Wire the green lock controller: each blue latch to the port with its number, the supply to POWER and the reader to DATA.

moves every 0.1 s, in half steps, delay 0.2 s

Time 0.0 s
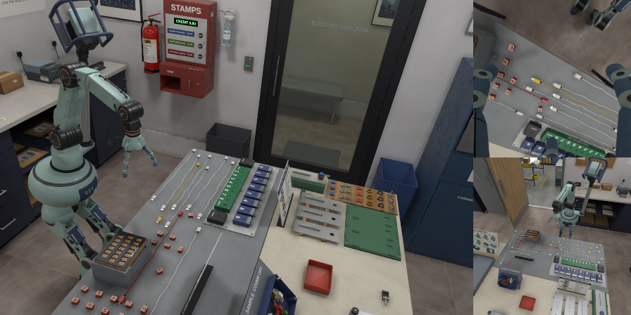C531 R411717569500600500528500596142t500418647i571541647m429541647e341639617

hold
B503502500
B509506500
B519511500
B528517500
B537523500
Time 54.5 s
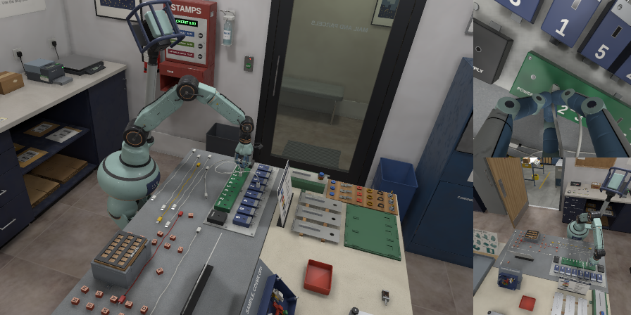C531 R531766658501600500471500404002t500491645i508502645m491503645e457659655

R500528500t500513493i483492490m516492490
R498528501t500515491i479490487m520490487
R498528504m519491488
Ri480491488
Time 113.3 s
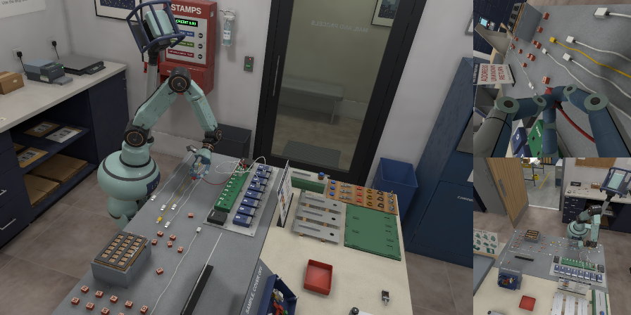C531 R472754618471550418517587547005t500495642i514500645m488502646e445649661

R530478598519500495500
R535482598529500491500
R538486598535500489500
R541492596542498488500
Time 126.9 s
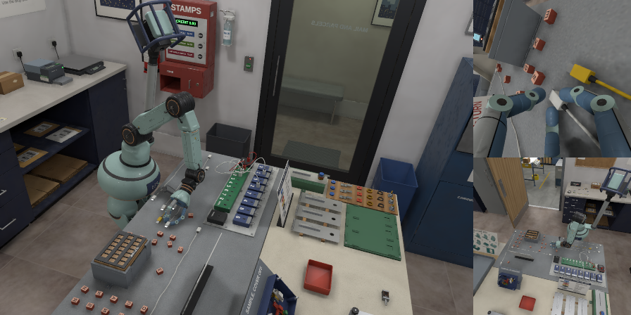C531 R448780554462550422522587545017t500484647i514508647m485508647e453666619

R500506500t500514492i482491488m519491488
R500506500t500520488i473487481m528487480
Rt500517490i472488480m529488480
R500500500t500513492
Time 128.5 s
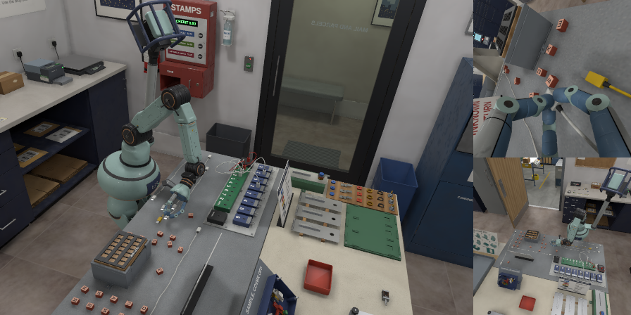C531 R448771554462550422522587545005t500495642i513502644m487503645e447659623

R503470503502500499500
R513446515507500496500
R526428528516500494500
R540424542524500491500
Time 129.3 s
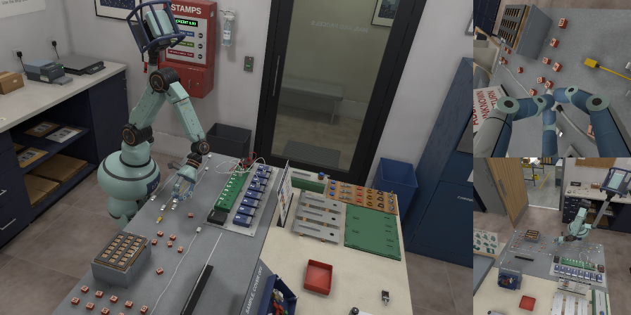C531 R459750567468568434528573562005t500495642i513503644m487503645e430643638

R570490574539498488500
R570496574541498487500
R573500575544498484500
R573500575544498484500
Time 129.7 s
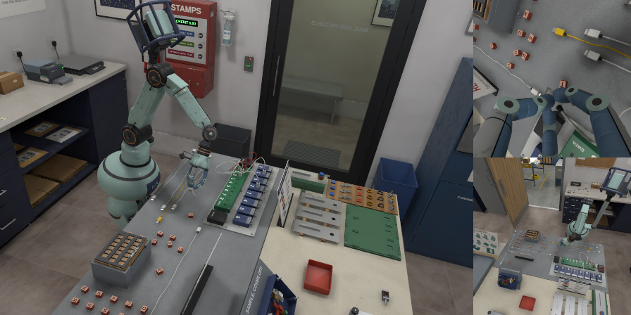C531 R473747582475585453532553578005t500495642i513503644m487503645e427641641

R572502573544498484500i471492480
R571502576544498484500
R570502574544500484500
R570502574544500484500
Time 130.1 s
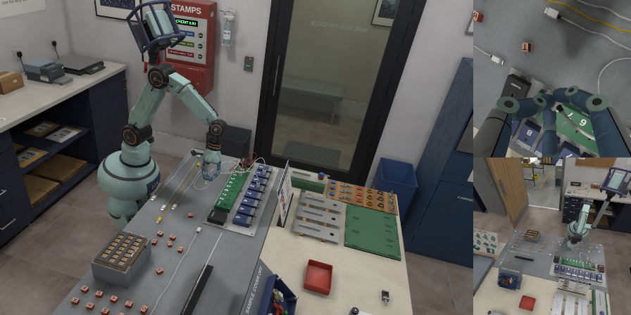C531 R491747601488598485535518592005t500495642i513503644m487503645e430642641

R572504573542498485500
R573506575540498485500i470492480
R571508576538498486500t500510494m531491479
R570510574537498488500
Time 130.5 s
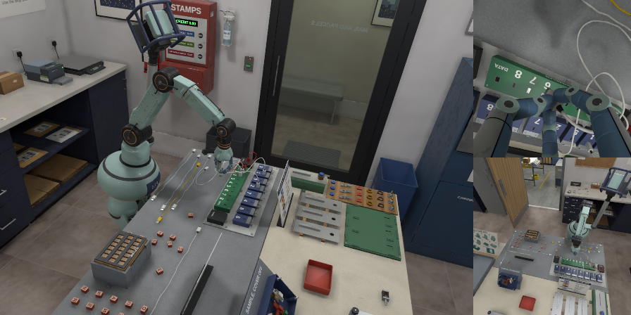C531 R507747618500599515534486593005t500495642i513503644m487503645e436646639

R569516573534500487500
R561536564529500488500
R547558550524500491500m531491478
R527570529516500494500
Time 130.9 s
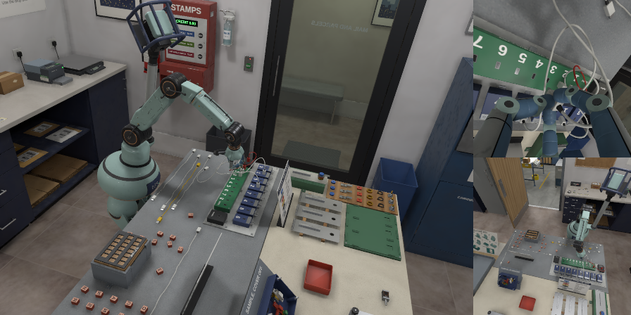C531 R522751634508592538530461587005t500495642i513503644m487503645e445652637

R509568511509500498500
R500552500i470491479
R499534498
R497516500t500513492i472488481m528488480
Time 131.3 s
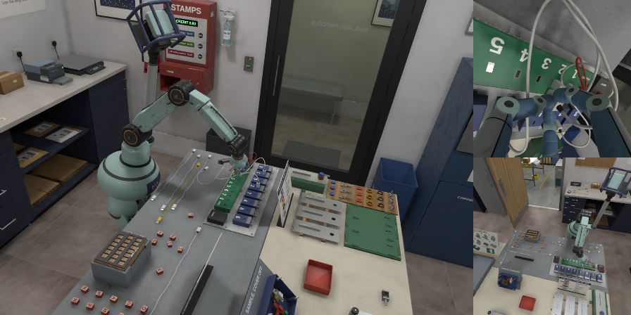C531 R526764638510589545529454584005t500495642i513503644m487503645e453659635

hold
hold
Rt500513491
R502502499m529488480
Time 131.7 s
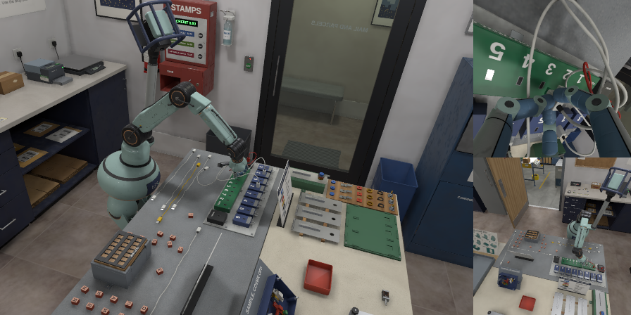C531 R525766638510589545529454584005t500495642i513503645m487503645e453659635

R502506499
R503510497501500502500
R503512497
R503514497503498500500
R502512499
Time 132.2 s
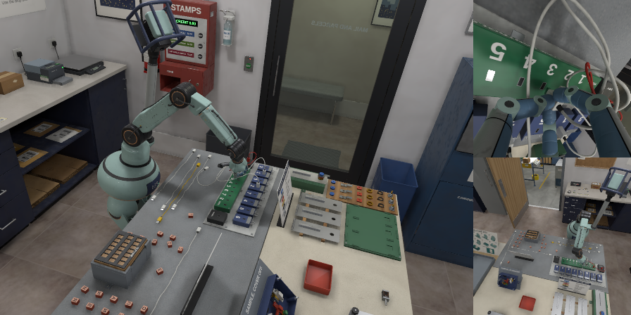C531 R526767638510589545529454584005t500495642i513503645m487503645e454660634

R500510500500500500500
R498508501
R498508501
R500510500503500500500
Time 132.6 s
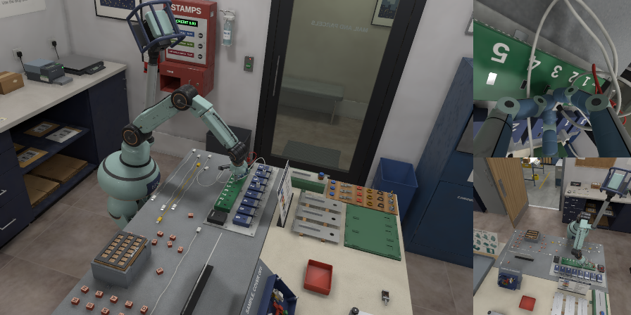C531 R526770638509588546529453583004t500496641i513503645m487503645e456662633

R500512497506500498500
R499512498506500498500
R500514500506500498500
R501516502
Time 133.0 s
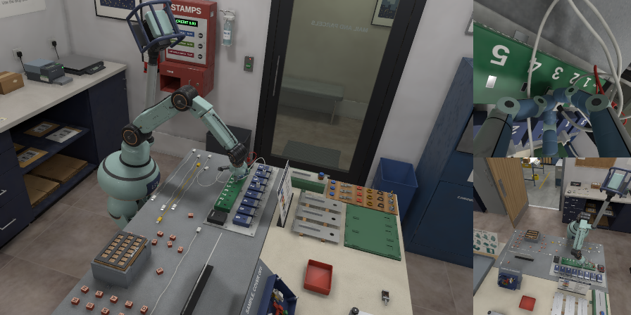C531 R526770637511587549528451582004t500496641i513503645m487503645e456663632

R501516502
R500516503
hold
hold
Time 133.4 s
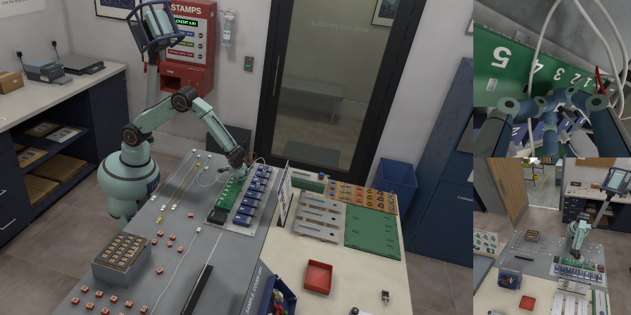C531 R526771637512586550528448581004t500497640i513503645m487504645e456664632

R501512504493500504500t500510494i473489481m527487481
R501510504485500504500t500509495i475490483m526488483
R498504504488500502500t500507496i476491485m524489484
R494498502t500507496i477491486m523490485
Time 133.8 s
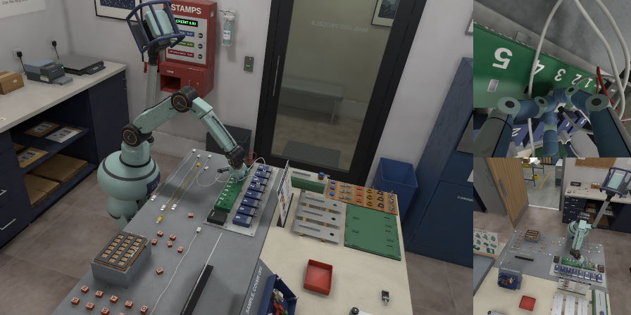C531 R526771637511587548528451583003t500497640i513503645m487504645e456663633

R496498501497500500500t500501499i483494491m517494490
Rt500491503i496501498m505501498
Rt500483505i505507501m495506501
Rt500483505i506508501m494507501
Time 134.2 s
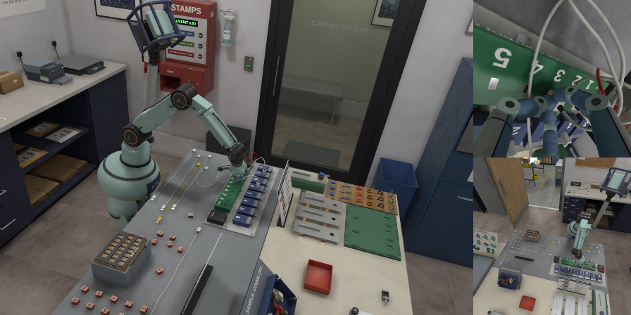C531 R526771637511589544528455585005t500495642i513502645m487504645e455661634

Rt500489503i506508501m494507501
Rt500496501i503505501m497504501
Ri500502500m499501500
R500498500498500501500i499500500
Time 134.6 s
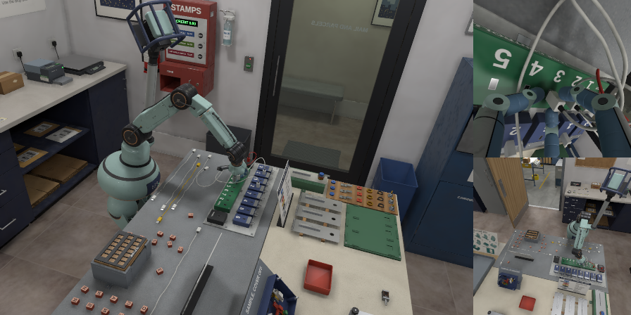C531 R525771637511589544528455585027t500478647i519510646m481511646e455661634

R500492503483500504500
R501484507467500507500t500501500
R501480510461500509500
R502482509459498511500
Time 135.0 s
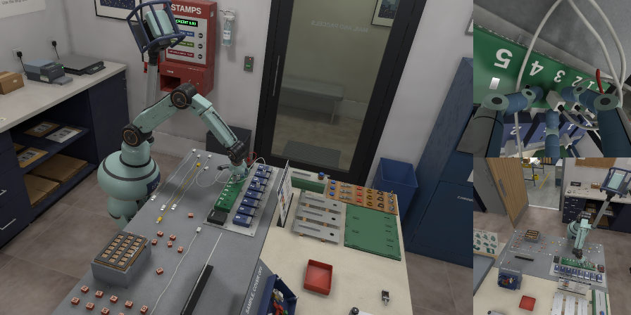C531 R525770637509593536529463588028t500478647i519511646m481511646e453659638

R504482507458498509500
R502484509460500508500t500505500i496498500m503498500
R502488506475500505500
Rt500505500i496498500m503498500
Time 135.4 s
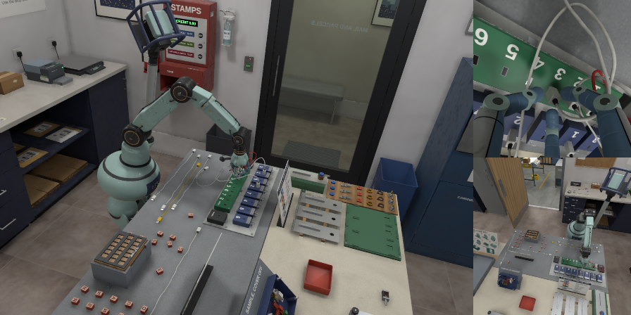C531 R525766638502600507530493595027t500479647i518511646m481511646e452656647

Rt500505500i496498500m504498500
R500502500500500500500t500505500i496498500
Rt500505500i496498500m504498500
R498500501i496497500m504498500
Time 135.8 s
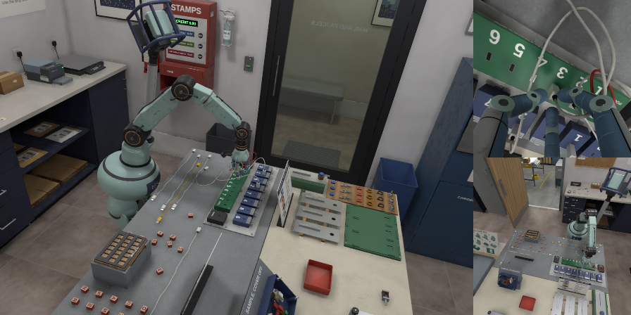C531 R526765639500600500530500595016t500486647i514508646m485509646e453656647

Rm504498500
Rm504498500
Rt500505498i495497497m505497497
R500502500t500501500i499500500m502499500
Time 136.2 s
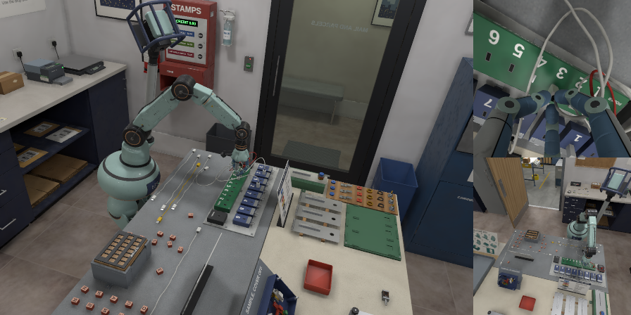C531 R525765639500600499530500595007t500490647i510505647m489507646e452656648

R500508500t500499500
R500512500
R500516500
R500520500m500500501
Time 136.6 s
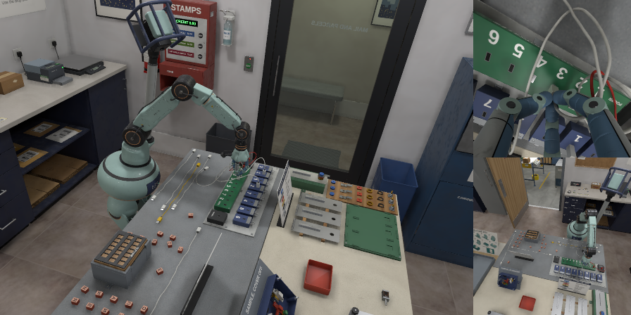C531 R525766639500600499530500595004t500491646i509505646m491505646e453656647

R499526498
R499530498
R499526498i498502501m500502502
R499528498
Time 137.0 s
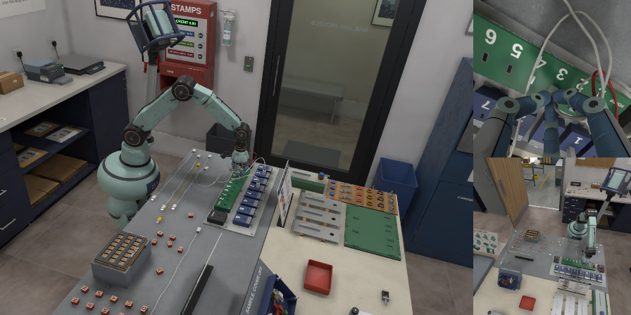C531 R526767639501600500530500595004t500490646i509504646m491503645e454657647

Ri499503502m500503503
Ri500504503m500504503
hold
Rm500505503
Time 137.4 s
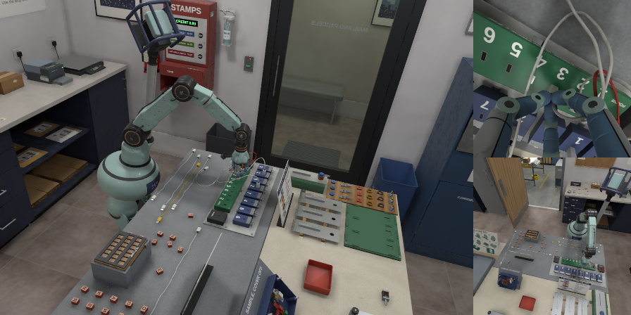C531 R526767639501600500530500595003t500490646i508503646m491503646e454657647

Ri501505503m500505503
hold
Ri501505503
R497526500i501506503m500506503
R496512501498500501500m500506504
R495500504t500494500i508510504m494510504
R495498504500502500500t500489500i514512503m489512503
Ri513508500m488513501
Ri507501498m492505499
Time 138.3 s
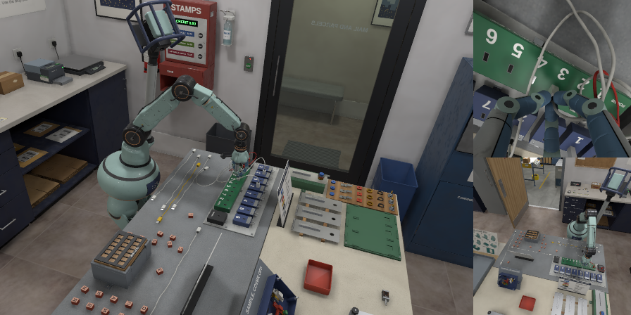C531 R526767639501600499530500595012t500487646i511510649m489508648e453656648

Ri503498498m498497498
Ri501497498m502495498
R500498500i499498499
R500484500m502498499
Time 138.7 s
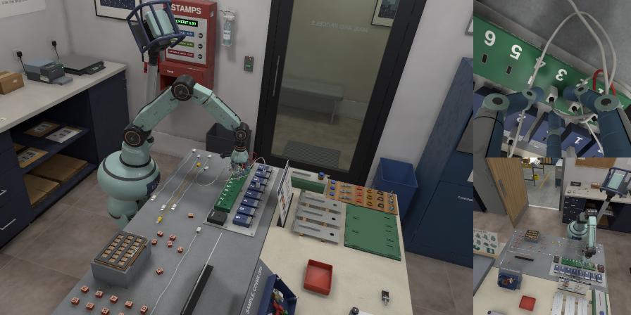C531 R525767639501600500531500595030t500479646i520513647m480514648e453656648

R500464500i498499500
R500440500501508502500
R500424500507518505500
R499426498512536511500
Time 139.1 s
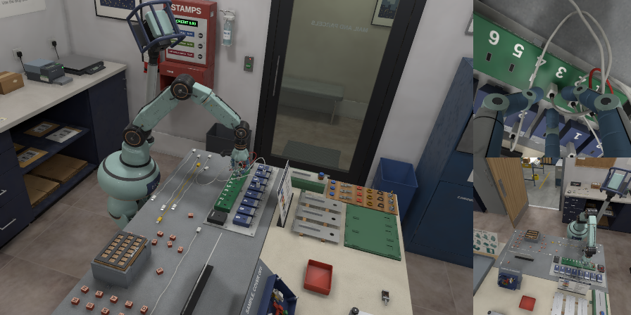C531 R525763639501600499531500595027t500479646i519511646m482511647e451655648

R499438498516552516500
R493452498517558517500
R485464497517560517500
R473482496517560517500
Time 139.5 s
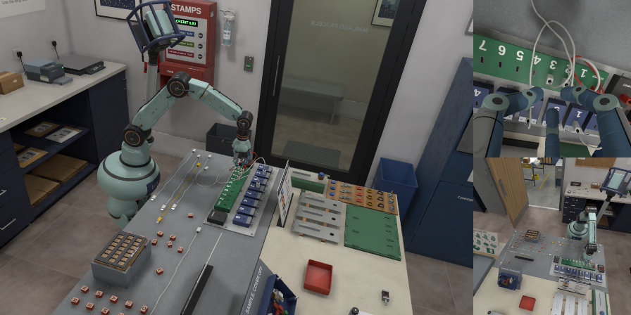C531 R525746639494599509559496581026t500479646i518510646m482511647e448653646

R465498495518560519500
R462504498518560521500
R463504497517560520500
R463502497517560520500
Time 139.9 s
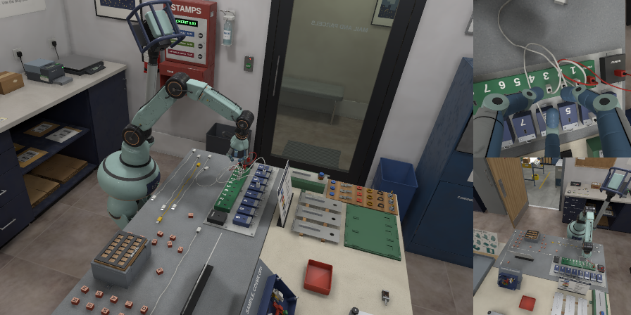C531 R519743639490597524586496551026t500479646i518510646m482511647e447652643

R463502497516558523500
R465502495516558523500
R466502497516558523500
R466502497519556523500
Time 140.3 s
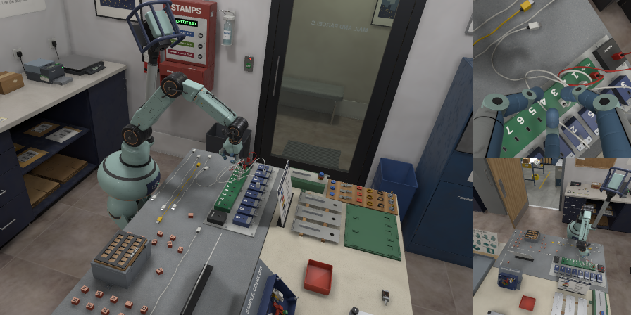C531 R510743639490590542599510503026t500479646i518510646m482511647e442650639

R466502497519556523500
R466502497518556524500
R465500498519556526500
R463500497521556525500
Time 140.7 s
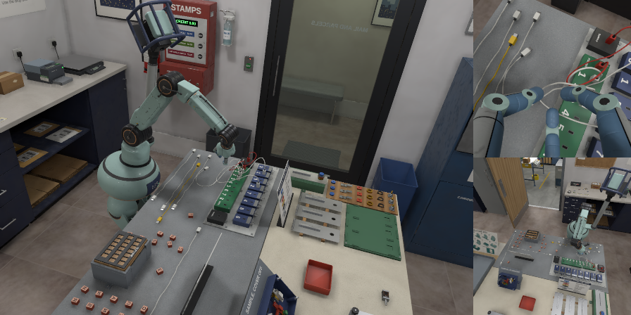C531 R503743639497582557589529464026t500479646i518510646m482511647e438647636

R463502497521556525500
R462502498521554525500
R463502500522554526500
R462506498523554525500
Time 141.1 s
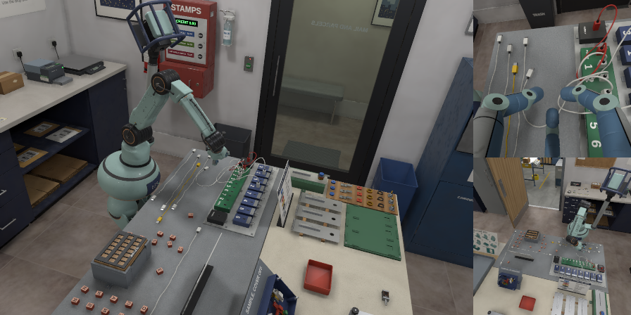C531 R496743639510573568559551437026t500479646i518510646m482511647e432645634

R462510498523554525500
R462518498526552525500
R463524500526552525500
R469534500528550524500
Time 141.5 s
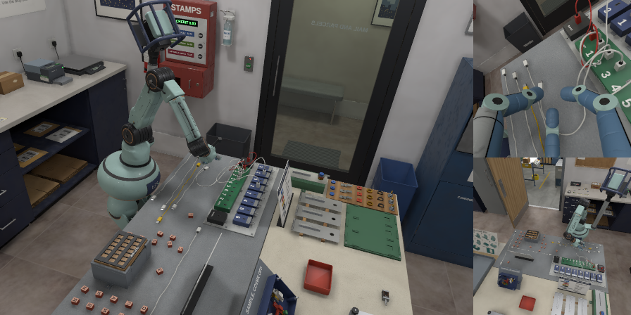C531 R488745639527563573520571432026t500479646i518510646m482511647e427643633

R474540501526550522500
R479540500524542519500
R482538500520534515500
R487528500513524510500
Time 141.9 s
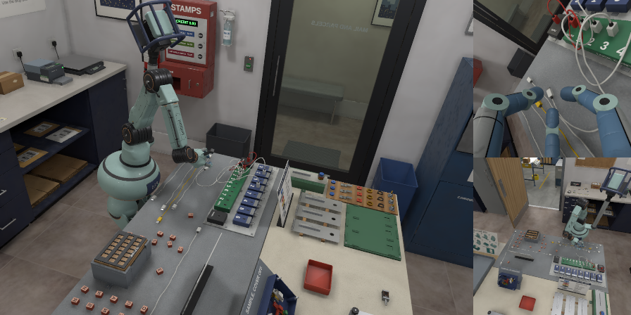C531 R482752639544554572483584448026t500479646i518510646m482511647e427644628

R492518499508514506500
R496510501
hold
hold
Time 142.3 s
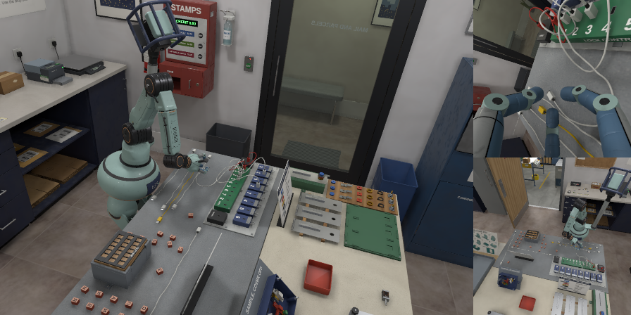C531 R480757638552550569470587460026t500479646i518510646m482511647e428646624

hold
B498502500
B494508501
B488517501
B483524500
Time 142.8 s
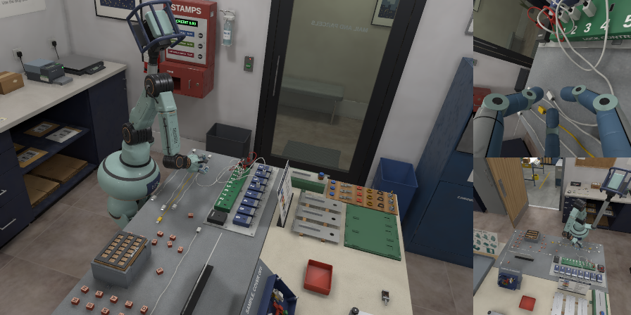C531 R480757639552550569470586459026t500479646i518510646m482511647e428646626

B480529500
B480529500
B482525500
B487519500
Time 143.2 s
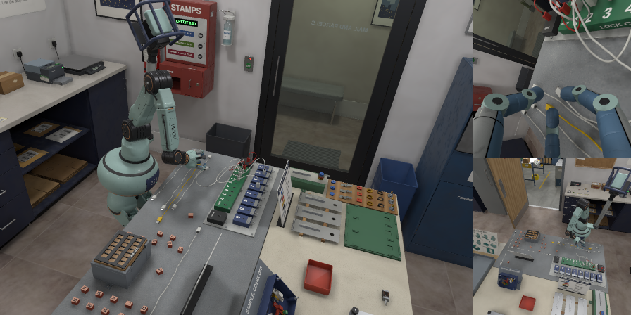C531 R475757652552550569471586459026t500479646i518510646m482511647e423646639

B493511501
hold
hold
hold
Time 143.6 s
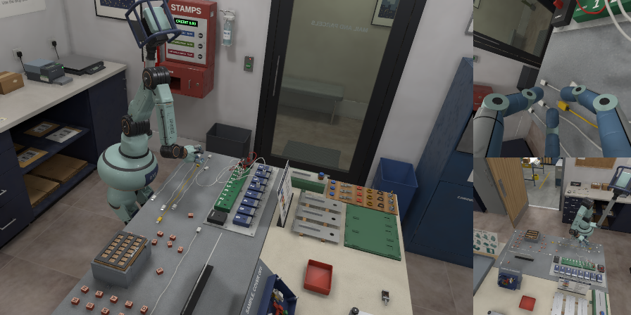C531 R472757661552550569471586459026t500479646i518510646m482511647e421646646

hold
hold
hold
hold
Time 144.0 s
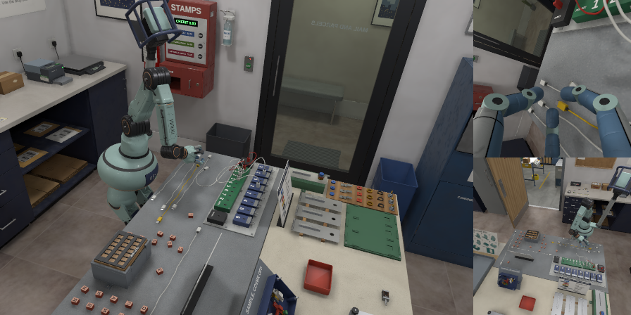C531 R473757660552550569471586459026t500479646i518510646m482511647e421646645

R499484498
R499476498
R496516493
R497568487
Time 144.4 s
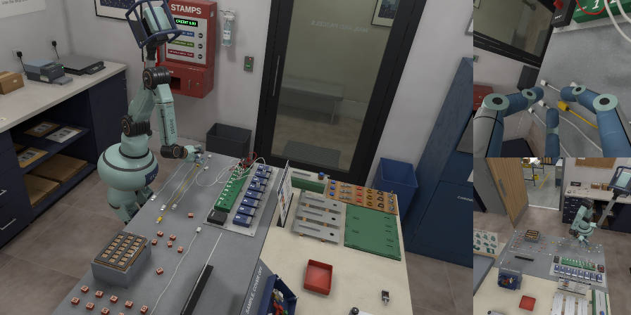C531 R473756660552550569470586459026t500479646i518510646m482511647e420646646

R502586493501500502500
R507578505
R506556510
R502534509
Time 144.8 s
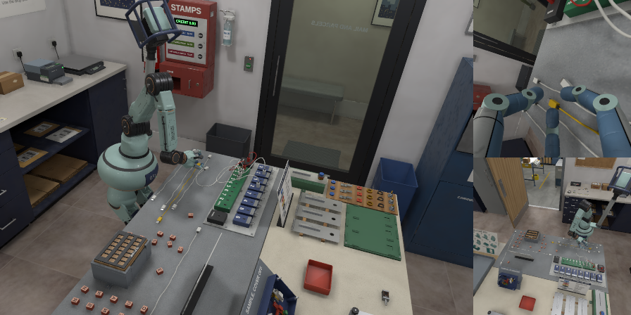C531 R473768658551550570470587460026t500479646i518510646m482511647e429655636

R501516504
hold
R500500500
hold
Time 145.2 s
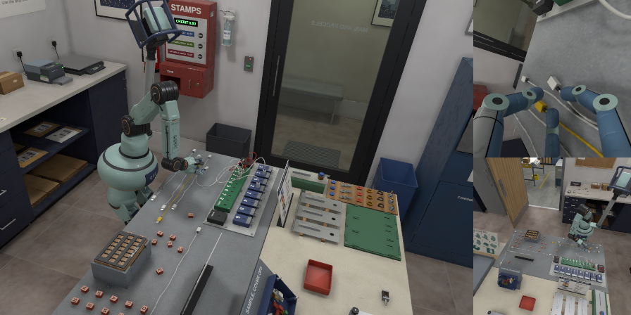C531 R473775660551550570470586460026t500479646i518510646m482511647e432659634

R501500502
R511504517502502499500
R521506532
R524510538
R523514533
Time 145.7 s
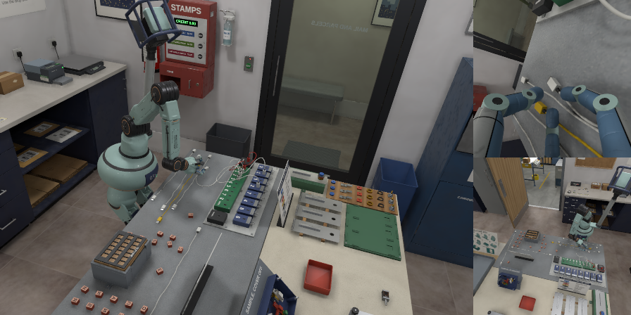C531 R475775662552550569470587460026t500479646i518510646m482511647e435659635

R518518524
R511518517t500506500i496498500m504497500
R505518509t500510500i491495500
R503516503t500505500m504497500
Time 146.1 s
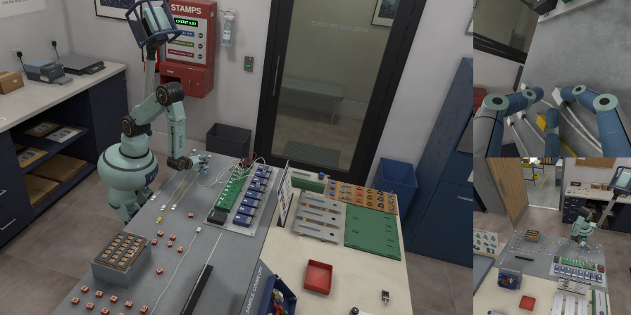C531 R479779669552550570470587460026t500479646i518510646m482511647e440662637

R500512500t500505500i499499500m505497500
R500508500t500506497i493497496m509496496
R501506502t500514493i482492489m520492489
Rt500520487i472486480m529487480
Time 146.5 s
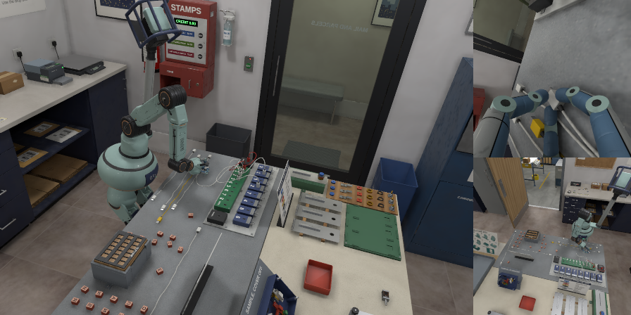C531 R480781669552550570470587460013t500487647i514506647m485505647e441665636

Rt500518488i470486478m530487478
Rt500515490
R500490500m529489479
R500480500
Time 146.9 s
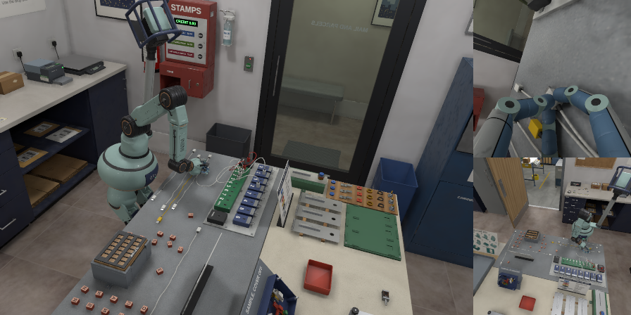C531 R480782669552550569470587460004t500496642i513503645m487502645e442665636

R500470500
R500462500
R500458500
R500462500
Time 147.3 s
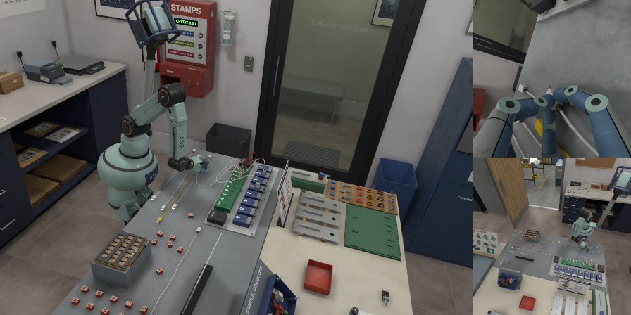C531 R480777669552550569470587460004t500496642i513503645m487502645e438659640

R500476500
hold
hold
R500500500
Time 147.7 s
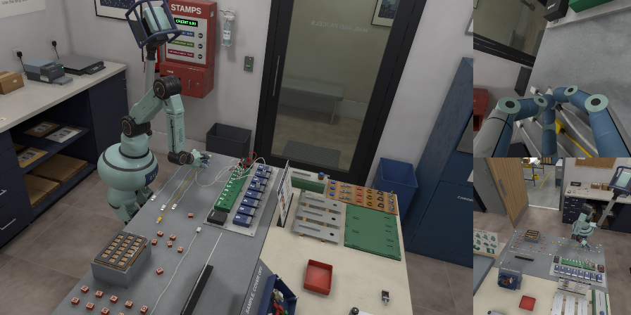C531 R480770669552550569470587460004t500496642i513503645m487502645e434655642

R500498500
R502486499e500486500
R506468498e503466495
R506456498499500498500e508452491
